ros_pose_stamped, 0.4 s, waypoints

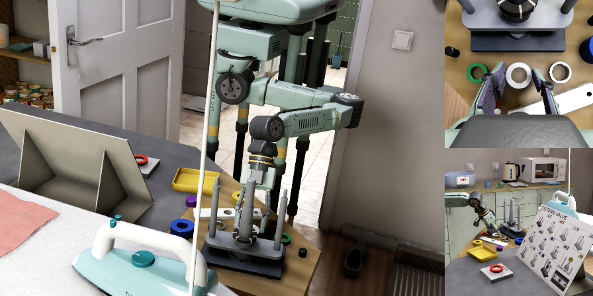R 647 292 28, 49 16 -86, 30 -95 -1, 52. Camera 1670 732 760, -80 -42 -43, -50 86 8
pose: {position: {x: 0.6469, y: 0.2921, z: 0.0278}, orientation: {x: -0.953, y: -0.145, z: -0.261, w: 0.042}}
gripper: {position: 0.0515}

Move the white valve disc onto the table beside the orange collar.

pose: {position: {x: 0.6471, y: 0.2922, z: 0.0262}, orientation: {x: -0.955, y: -0.146, z: -0.256, w: 0.040}}
gripper: {position: 0.0637}
